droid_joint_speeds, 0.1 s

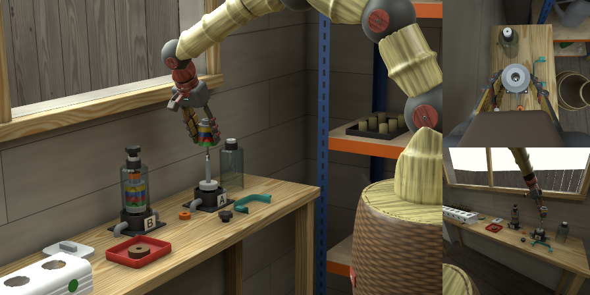R joints 35 30 32 59 -31 62 104, 544 -513 212, -25 -38 -89, -84 55 0, 52. Torso joints 245. Base. Camera 465 1496 695, 2 -97 -25, -100 -1 -2

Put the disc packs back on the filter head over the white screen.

[0.00, 0.11, 0.08, -0.02, -0.06, -0.17, 0.12, 0.69, 0.000, 0.000, 0.000, 0.00]
